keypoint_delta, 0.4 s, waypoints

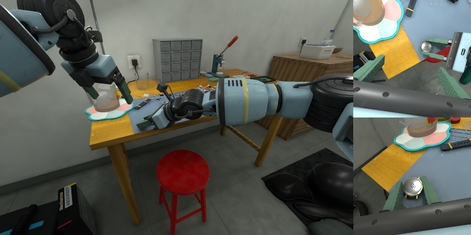R -121 290 441, -81 50 31, 35 0 94, 38. L -193 166 387, 11 92 39, 96 1 -28, 110. Camera 1047, 0 52 85, 100 0 0

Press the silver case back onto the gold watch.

R500501500494500483506500517 L501500500
